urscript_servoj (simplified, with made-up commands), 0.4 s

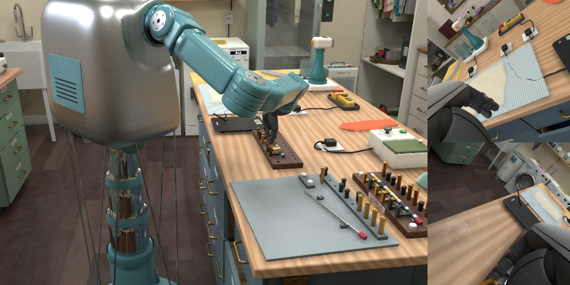R joints -19 64 6 110 92 -60 -57, 321 -369 117, 0 0 -100, 47 88 0, 0, tips 16 36 124, 17 53 125, 6 46 63. L joints 93 71 -104 111 -116 45 -144, 479 324 221, 0 0 -100, -97 25 0, 96, tips 15 12 123, 21 -106 124, 4 -106 125. Torso joints 467. Base. Camera -756 -1136 632, 67 64 -37, 69 -73 0
right: servoj([-0.3358, 1.1232, 0.1128, 1.9139, 1.6070, -1.0476, -0.9919])
right: rq_move(255)
right: set_thumb([0.016, 0.036, 0.124])
right: set_index([0.017, 0.053, 0.125])
right: set_middle([0.006, 0.046, 0.063])
left: servoj([1.6152, 1.2420, -1.8217, 1.9318, -2.0324, 0.7834, -2.5092])
left: rq_move(0)
left: set_thumb([0.015, 0.012, 0.123])
left: set_index([0.021, -0.106, 0.124])
left: set_middle([0.004, -0.106, 0.125])
set_torso([0.467])
set_base([0.000, 0.000, 0.0000])

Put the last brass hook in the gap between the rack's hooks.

right: servoj([0.0887, 1.0567, -0.2090, 1.7700, 1.6346, -1.2794, -1.2131])
right: set_thumb([0.018, 0.048, 0.120])
right: set_index([0.019, 0.041, 0.120])
left: servoj([1.6149, 1.2426, -1.8218, 1.9315, -2.0313, 0.7823, -2.5102])
